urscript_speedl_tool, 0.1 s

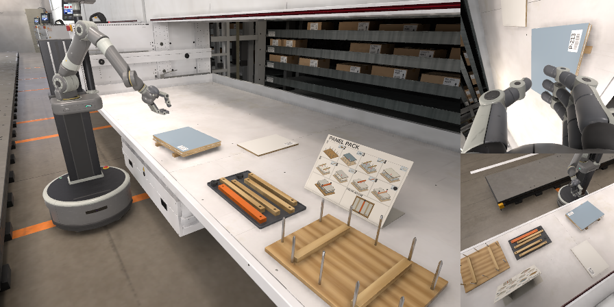R -405 473 1842, 56 71 43, -56 71 -43, 20, tips 0 -23 176, 30 20 178, 0 20 178, -30 20 178. Base. Camera 1342, -1 39 92, 100 1 0

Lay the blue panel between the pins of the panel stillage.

speedl(in_tool([0.000, 0.000, 0.000, 0.00, 0.00, 0.00]), a=5)
rq_move(220)
set_thumb([0.000, 0.000, 0.000])
set_index([0.000, 0.000, 0.000])
set_middle([0.000, 0.000, 0.000])
set_ring([0.000, 0.000, 0.000])
set_base([-0.108, 0.000, 0.00])
